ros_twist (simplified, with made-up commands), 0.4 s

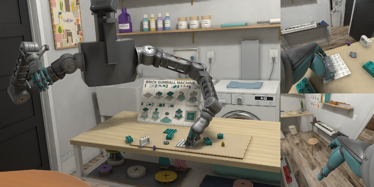R 380 -382 393, 11 41 -91, 97 -26 0, 96, tips 15 -12 123, 21 106 124, 4 106 125, -13 107 122. L 516 284 35, -31 -31 -90, -70 71 -1, 40, tips 15 -9 124, 15 -82 126, 6 -46 62, -10 -43 56. Base. Camera 1935 -416 645, -93 29 -21, 31 95 -7

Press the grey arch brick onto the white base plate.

right_twist: {linear: {x: 0.000, y: 0.000, z: 0.000}, angular: {x: 0.00, y: 0.00, z: 0.00}}
right_gripper: {position: 0.096}
right_thumb: {thumb_x: 0.000, thumb_y: 0.000, thumb_z: 0.000}
right_index: {index_x: 0.000, index_y: 0.000, index_z: 0.000}
right_middle: {middle_x: 0.000, middle_y: 0.000, middle_z: 0.000}
right_ring: {ring_x: 0.000, ring_y: 0.000, ring_z: 0.000}
left_twist: {linear: {x: -0.004, y: 0.000, z: -0.003}, angular: {x: 0.00, y: 0.00, z: 0.00}}
left_gripper: {position: 0.045}
left_thumb: {thumb_x: 0.001, thumb_y: 0.052, thumb_z: 0.003}
left_index: {index_x: -0.002, index_y: -0.051, index_z: 0.004}
left_middle: {middle_x: 0.000, middle_y: 0.000, middle_z: 0.000}
left_ring: {ring_x: 0.000, ring_y: 0.000, ring_z: 0.000}
cmd_vel: {linear: {x: 0.000, y: 0.000}, angular: {z: 0.000}}
